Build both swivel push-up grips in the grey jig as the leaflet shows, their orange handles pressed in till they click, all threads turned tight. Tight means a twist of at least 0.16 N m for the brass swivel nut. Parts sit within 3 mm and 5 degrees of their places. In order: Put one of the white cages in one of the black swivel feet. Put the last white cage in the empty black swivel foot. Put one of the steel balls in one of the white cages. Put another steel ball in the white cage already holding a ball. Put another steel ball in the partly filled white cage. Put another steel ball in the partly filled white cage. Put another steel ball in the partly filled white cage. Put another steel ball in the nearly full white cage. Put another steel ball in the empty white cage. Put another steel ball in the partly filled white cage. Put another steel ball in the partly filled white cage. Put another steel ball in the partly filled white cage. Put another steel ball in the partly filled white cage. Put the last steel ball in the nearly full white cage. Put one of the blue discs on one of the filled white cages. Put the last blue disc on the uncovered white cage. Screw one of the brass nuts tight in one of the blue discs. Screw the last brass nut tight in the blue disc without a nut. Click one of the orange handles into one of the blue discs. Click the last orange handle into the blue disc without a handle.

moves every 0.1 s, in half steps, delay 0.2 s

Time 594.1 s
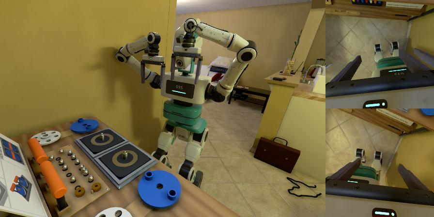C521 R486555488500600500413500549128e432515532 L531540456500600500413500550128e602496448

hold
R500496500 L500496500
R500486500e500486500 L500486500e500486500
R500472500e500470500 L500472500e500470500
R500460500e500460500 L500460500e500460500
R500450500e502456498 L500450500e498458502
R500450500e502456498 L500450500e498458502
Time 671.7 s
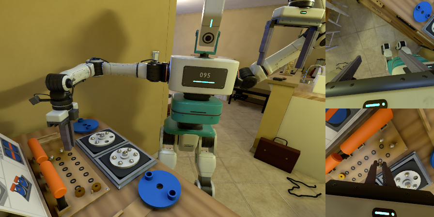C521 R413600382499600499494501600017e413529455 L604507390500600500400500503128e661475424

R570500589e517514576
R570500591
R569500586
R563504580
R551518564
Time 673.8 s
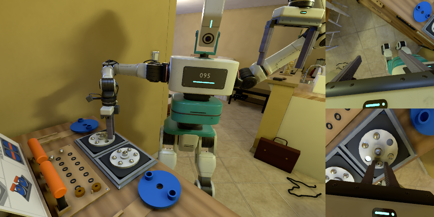C521 R441609417500600500494500600028e422533490 L604507390500600500400500503128e661475424

R480454486500510500500
R448464466502518500500
R423480451502524500500e481506459
R414494444500528500500
R410502441500528500500
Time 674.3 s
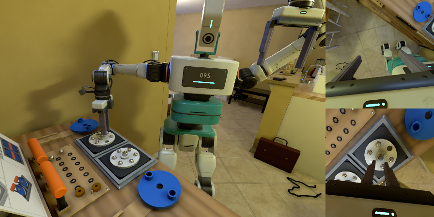C521 R433600412500600500504500600028e421533488 L605507390500600500400500503128e661475424

R410506441500528500500
R410506441500528502500
R414506444500526504500
R423508451500524502500
R432510458498520502500
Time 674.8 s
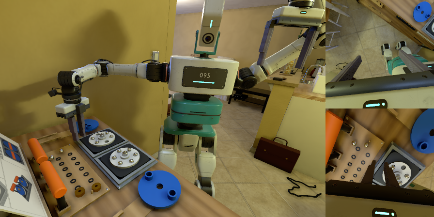C521 R409600396501600501530499595028e416532473 L604507390500600500400500503128e661475424

R449516468498516504500
R468524482500510504500
R483522492500506502500
R494512497
hold
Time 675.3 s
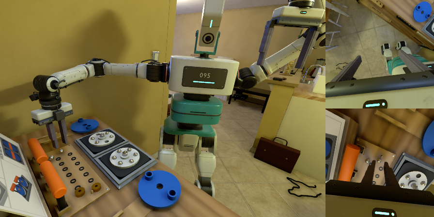C521 R396605388500600501544499590028e414530461 L604507390500600500400500503128e661475424

R500500500
hold
R500510500
R500526500
R500536498
